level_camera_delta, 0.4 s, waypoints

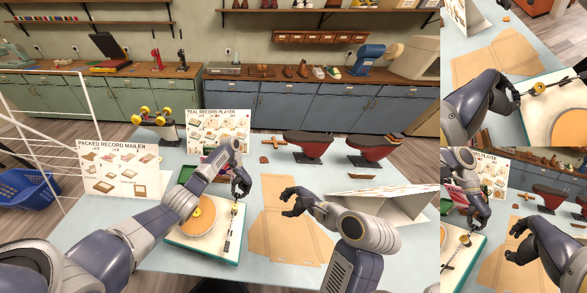R 224 499 230, -38 92 12, 30 0 95, 37, tips 15 20 124, 24 73 125, 6 73 125, -10 40 65, -21 39 59. L 78 618 335, -33 85 -41, -94 -26 22, 9, tips 14 -31 124, 15 -65 125, 7 -45 63, -10 -43 55, -22 -42 50. Base. Camera 737, 0 69 73, 100 0 0

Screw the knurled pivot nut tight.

R500500500500500500499t500500500i500500500m500500500r500500500l500500500 L498500493499500500491t502482494i503519494m500500501r500500500l501500500 B500500500
